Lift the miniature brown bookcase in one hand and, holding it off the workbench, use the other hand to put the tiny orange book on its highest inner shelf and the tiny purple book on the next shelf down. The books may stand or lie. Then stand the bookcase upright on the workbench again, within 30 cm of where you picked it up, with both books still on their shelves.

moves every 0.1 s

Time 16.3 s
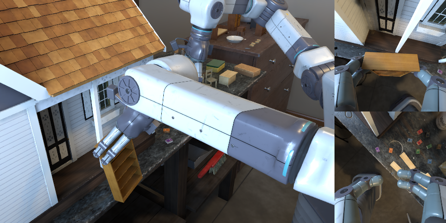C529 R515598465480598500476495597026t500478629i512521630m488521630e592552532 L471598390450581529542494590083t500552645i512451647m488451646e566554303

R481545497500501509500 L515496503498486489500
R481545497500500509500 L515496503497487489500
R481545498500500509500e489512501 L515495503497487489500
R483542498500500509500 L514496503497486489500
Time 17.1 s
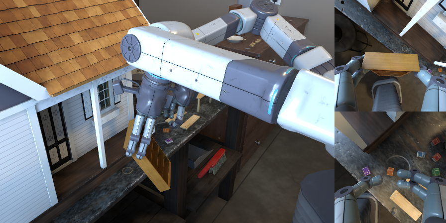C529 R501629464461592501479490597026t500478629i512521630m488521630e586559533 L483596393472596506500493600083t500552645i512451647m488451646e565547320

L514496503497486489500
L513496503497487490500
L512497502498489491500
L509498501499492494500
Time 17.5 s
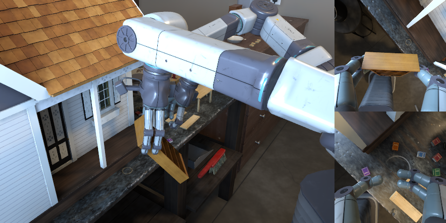C529 R501630464461592501479490597026t500478629i512521630m488521630e586559533 L488595394486599499481498598083t500552645i512451647m488451646e564547328

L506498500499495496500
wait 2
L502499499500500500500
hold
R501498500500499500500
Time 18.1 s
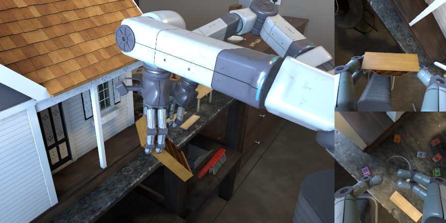C529 R501629464461592501479490597026t500478629i512521630m488521630e586559533 L489595395488599498478500598083t500552645i512451647m488451646e564548330

R499499500500498501500 L501498499
R495499500500495502500
R489499501500491503500
R484500502499488505500
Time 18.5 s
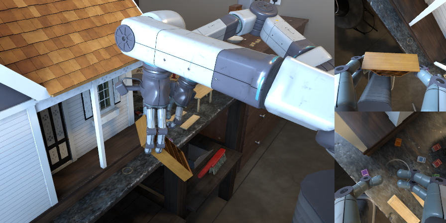C529 R499630464459591498474490596026t500478629i512521630m488521630e586561533 L489595395488599498478500598083t500552645i512451647m488451646e564548330

R480500503498485506500
R478500504498483507500
R478500503498483507500
R478500503499483507500
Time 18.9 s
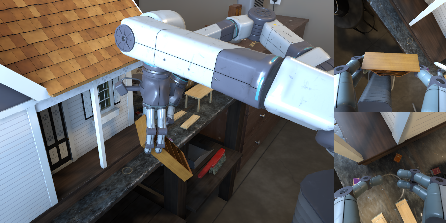C529 R489630465454587486454489588026t500478629i512521630m488521630e586566536 L489595395488599498478500598083t500552645i512451647m488451646e564548330

R479500503499484506500
R481500503498486506500
R487499502499490505500
R493498501499494503500
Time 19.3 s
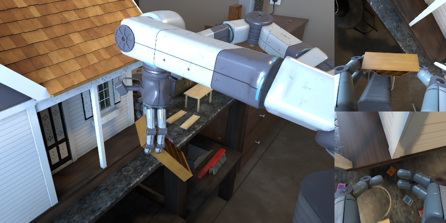C529 R479631467451583473435486575026t500478629i512521630m488521630e585570536 L489595395488599498478500598083t500552645i512451647m488451646e564548330

R498498500500497502500
R500498499500499501500
hold
hold
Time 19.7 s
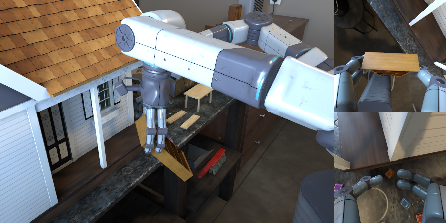C529 R478631467450582471434485573026t500478629i512521630m488521630e585570536 L489595395488599498478500598083t500552645i512451647m488451646e564548330

R501500499
R500502498
R498505497
R497507496500501500500
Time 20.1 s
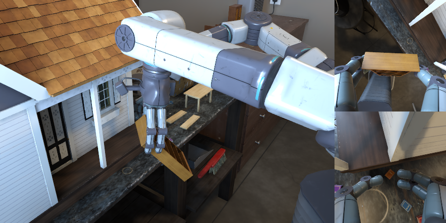C529 R478632466450582471434485573026t500478629i512521630m488521630e584570535 L489595395488599498478500598083t500552645i512451647m488451646e564548330

R496507496
R496507496500501500500
R498505497
R499503498
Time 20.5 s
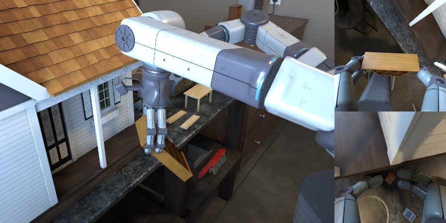C529 R475636465450582472434486574026t500478629i512521630m488521630e581568533 L489595395488599498478500598083t500552645i512451647m488451646e564548330

R500501498
R500500499
hold
hold
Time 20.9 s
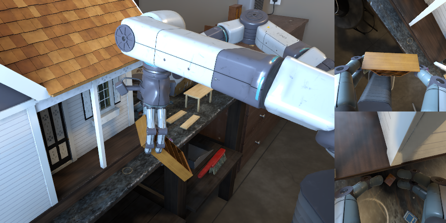C529 R474637464450582472434486574026t500478629i512521630m488521630e580568533 L489595395488599498478500598083t500552645i512451647m488451646e564548330

Rt500503500i500497500m500497500
Rt500505500i500495500m500495500
hold
Rt500503500i500495500m500495500
Rt500503500i500495500m500495500
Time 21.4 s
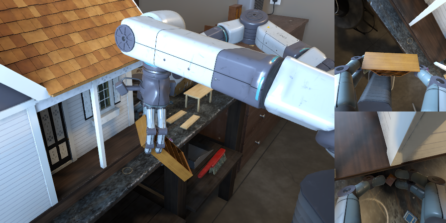C529 R475637464450582472435486574018t500482629i512517630m488517630e580568533 L489595395488599498478500598083t500552645i512451647m488451646e564548330

Ri500495500m500495500
R502498499t500503500i500495500m500495500
Rt500504500i500495500m500495500
Rt500499500i500495500m500499500
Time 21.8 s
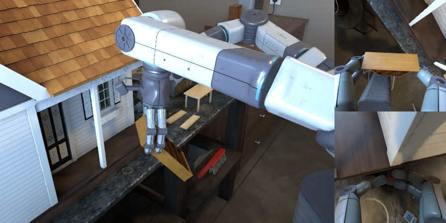C529 R475637464450582472435485574010t500485630i512510631m488512631e580568533 L489595395488599498478500598083t500552645i512451647m488451646e564548330

Ri500495500m500500499
Rt500501499i500498500m500499499
Rt500504498i500500499m500497499
Ri500500499
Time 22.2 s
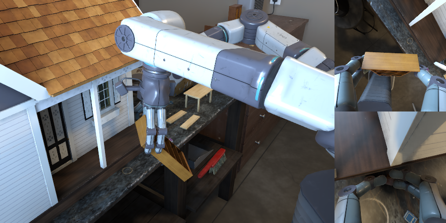C529 R475637464450582472434486574008t500485630i512507630m488512630e580568533 L489595395488599498478500598083t500552645i512451647m488451646e564548330

Rt500503499
hold
Ri500501500
hold
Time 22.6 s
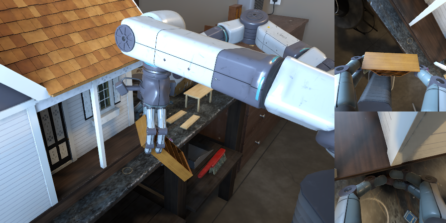C529 R475637464450582472435486574008t500485630i512507630m488512631e580568533 L489595395488599498478500598083t500552645i512451647m488451646e564548330

hold
R502497499
R503496500
R506492502
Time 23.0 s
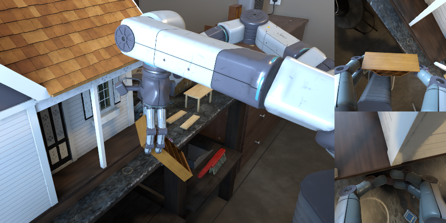C529 R475637464450582472435486574008t500485630i512508630m488512631e581568533 L489595395488599498478500598083t500552645i512451647m488451646e564548330

R511489502
R519486501499501501500e513512509
R526484498499501503500
R534483491498502505500
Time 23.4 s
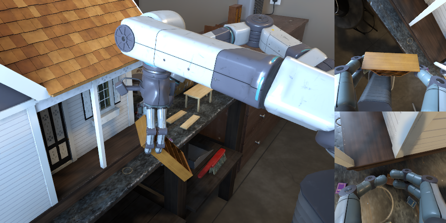C529 R482632465448581472436485575008t500485630i512508630m488512631e588574538 L489595395488599498478500598083t500552645i512451647m488451646e564548330

R539482483497503507500
R539482476497504509500
R537480470497504511500
R527477465496504511500
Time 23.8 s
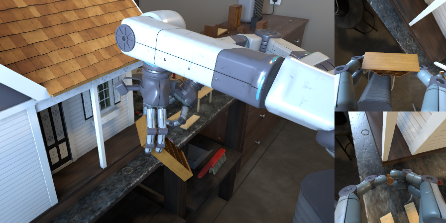C529 R498624456436571471442480579008t500485630i512508630m488512631e598588543 L489595395488599498478500598083t500552645i512451647m488451646e564548330

R517474460496505511500
R507472456496505511500e475437485
R502471453496505512500e468429474 Le500500504
R500471451495505512500
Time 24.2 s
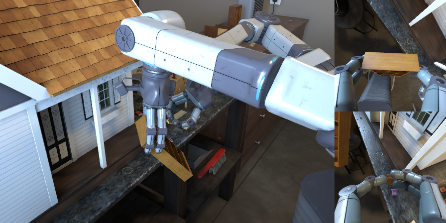C529 R501613438423557473452476584008t500485630i512508630m488512631e589566537 L489595395488599498478500598083t500552645i512451647m488451646e564547330

R500470451495504512500 L502498499
R500470451495504512500
R500471452495505512500
R500470451495505513500
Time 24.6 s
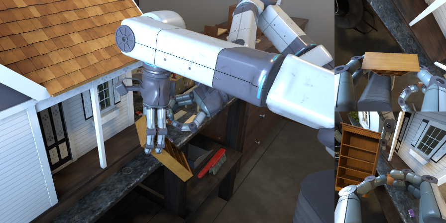C529 R500600417412541475462474589008t500485630i512508630m488512631e575543517 L489595395488599498478500598083t500552645i512451647m488451646e564547331

R499471452495505512500e466481449
R496478459495504510500e464501460
R493487468496503508500e466512471
R493493479498502506500e474513480
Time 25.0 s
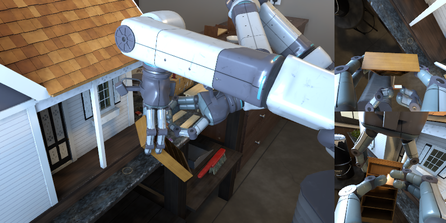C529 R499591400406527478471476592008t500485630i512508630m488512631e561539499 L489595394488599498478500598083t500552645i512451647m488451646e564547331

R494499490i500499500m500496498e484512490
R497499496500500502500e492508497
hold
hold
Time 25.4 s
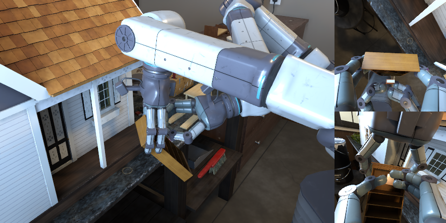C529 R496591396405523479473475593008t500485630i512507630m488512631e558542496 L489595395488599498478500598083t500552645i512451647m488451646e564547331

hold
R499500499e495506500
R497502498501500500500e492510500
R494503498e491512500
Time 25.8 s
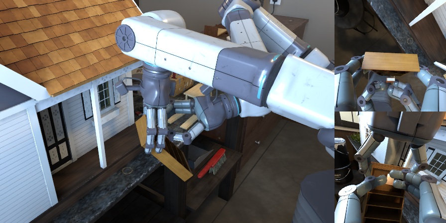C529 R496591396405523479473475593007t500485630i512507630m488512631e556544496 L489595394488599498478500598083t500552645i512451647m488451646e564547331

R492505497502500501500e490512498
R492504497
R494503497
R497502498
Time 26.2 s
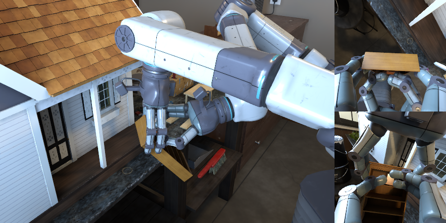C529 R492594395405522479473473593007t500485630i512507630m488512631e554547495 L489595395488599498478500598083t500552645i512451647m488451646e564547331

Rt500502499
R500499499t500501500m500499499
Rt500499500i500501500m500501500
Rt500498500i500502500m500502500
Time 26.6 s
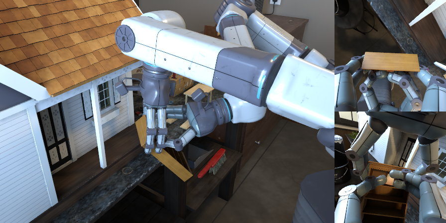C529 R491594395405522479473473593008t500485630i512507630m488512631e553547495 L489595395488599498478500598083t500552645i512451647m488451646e564547331

Rt500497500i500503500m500503500
Rt500495500i500509501m500505500
Rt500498500i500509501
Rt500499499
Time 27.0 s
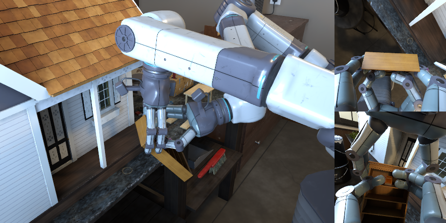C529 R491594395405522479473473593018t500481630i512514630m488517631e553547495 L489595395488599498478500598083t500552645i512451647m488451646e564547331

hold
hold
hold
hold
R504497500
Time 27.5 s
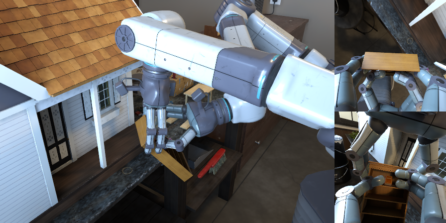C529 R491594395405522479473473593020t500481629i512517631m488518631e553547495 L489595395488599498478500598083t500552645i512451647m488451646e564547331

R506495501
R509492503500499499500
R512491507501499498500
R513493516502498495500
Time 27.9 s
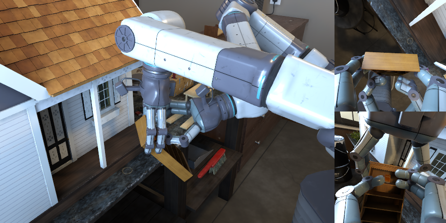C529 R494592397405524478472473592020t500481629i512517631m488518631e556546498 L489595394488599498478500598083t500552645i512451647m488451646e564547331

R513496526503497492500t500498500i500503499m500502499e519509534
R511500536504497489500t500497501i500504500m500503500e525515544
R509504541505496487500t500497500m500503500e530521547
R507508540506495486500m500502500e530524543
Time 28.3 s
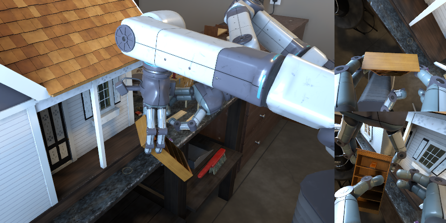C529 R499593411411539476464473589025t500479630i512520631m488520631e567551516 L489595395488599498478500598083t500552645i512451647m488451646e564547331

R506513537506495486500e526527535
R504518532505495485500e521526527
R503523527505495485500e515524520
R502526526506494484500e512522515
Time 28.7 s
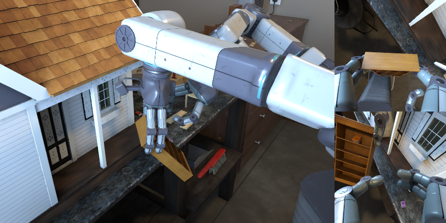C529 R501602426424559473451475584026t500478629i512521631m488521631e577563530 L489595395488599498478500598083t500552645i512451647m488451646e564547330

R502527525507494484500e508519511
R502528525506495484500
R502527524506495485500
R502528525506495485500
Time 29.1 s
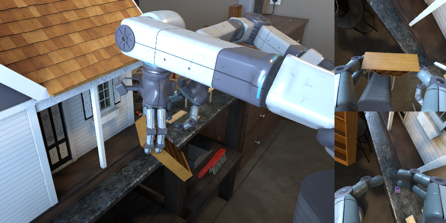C529 R501613436440576474440480578026t500478629i512521631m488521631e581570534 L489595395488599498478500598083t500552645i512451647m488451646e564547330

R502528524506495485500
R502526522506495486500
R502523520505495488500
R501515514504497491500
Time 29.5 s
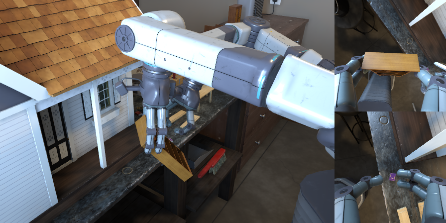C529 R502627447462590477430488570026t500478629i512521631m488521631e582574535 L489595395488599498478500598083t500552645i512451647m488451646e564547330

R501509508503498494500
R502503503
hold
R501498500
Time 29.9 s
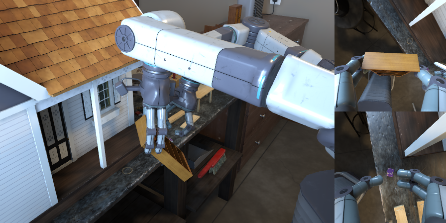C529 R502630450467592479428490569026t500478629i512521631m488521631e581574535 L489595395488599498478500598083t500552645i512451647m488451646e564547330

hold
hold
hold
R501500498
R500502498
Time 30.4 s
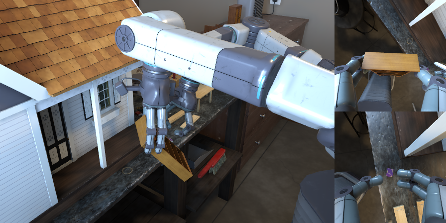C529 R502630450467592479428490569026t500478629i512521631m488521631e581574535 L489595395488599498478500598083t500552645i512451647m488451646e564547330

R498506497
R497510496
R497511496
R497510497500501500500
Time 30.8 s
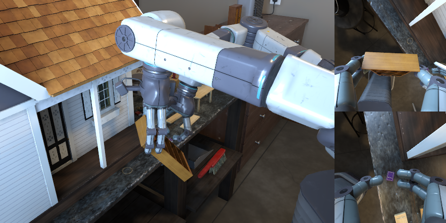C529 R501635449467592479428490569026t500478629i512521631m488521631e579573534 L489595395488599498478500598083t500552645i512451647m488451646e564547330

R498507497
R499504498
R500502498
hold
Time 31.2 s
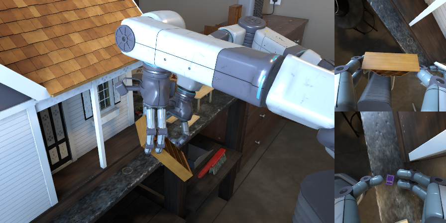C529 R499637448467592479429490570026t500478629i512521631m488521631e578573533 L489595395488599498478500598083t500552645i512451647m488451646e564547330

R501499499
Rt500504500i500497500m500497500
Rt500506500i500495500m500495500
Ri500495500m500495500
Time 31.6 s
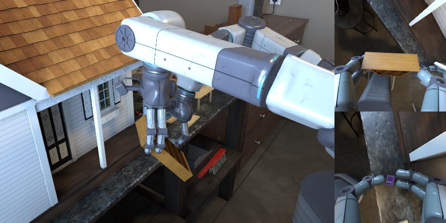C529 R499638448467592479429490570019t500482629i512518631m488518631e578573533 L489595395488599498478500598083t500552645i512451647m488451646e564547330

Ri500495500m500495500
Rt500502500i500495500m500495500
Rt500502500i500495500m500495500
Rt500503500i500495500m500495500
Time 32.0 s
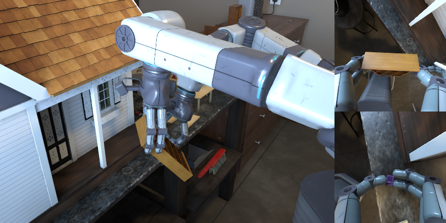C529 R499638448467592479429490570012t500484629i512513631m488513631e578573533 L489595395488599498478500598083t500552645i512451647m488451646e564547330

Rt500503500i500495500m500495500
Rt500499500i500495500m500500499
Ri500495500m500500499
Rt500502499i500500499m500498499
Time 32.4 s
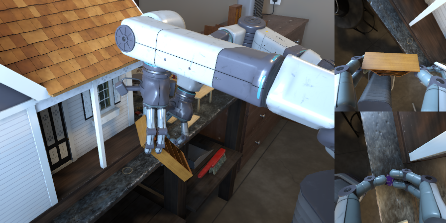C529 R499638448467592479429490570008t500484630i512507631m488512631e578573533 L489595395488599498478500598083t500552645i512451647m488451646e564547330

Rt500504498i500499498m500496498
Rt500505498
Rm500495498
Rt500504498
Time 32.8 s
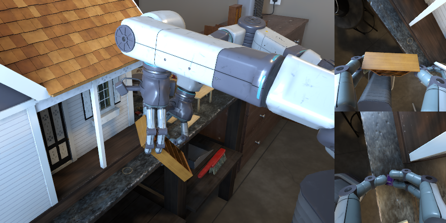C529 R499638448467592479429490570007t500485630i512507629m488512631e578573533 L489595395488599498478500598083t500552645i512451647m488451646e564547330

hold
hold
R501497499
R501495499
